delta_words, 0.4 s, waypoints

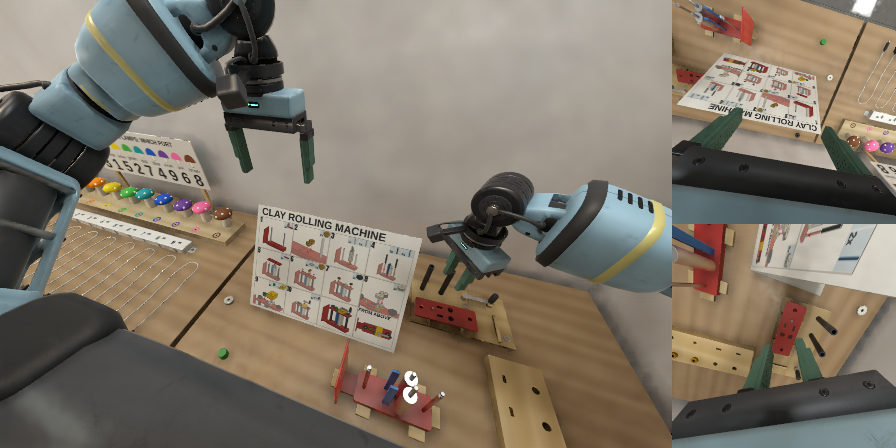R 262 411 296, -1 100 0, -23 0 97, 32. L -103 182 355, 0 100 0, -95 0 31, 110. Base. Camera 617, 0 65 76, 100 0 0

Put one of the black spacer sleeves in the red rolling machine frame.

R right 22 down 32 away 55 tipaway 1 ccw 38 L right 0 tipaway 0 B500500500
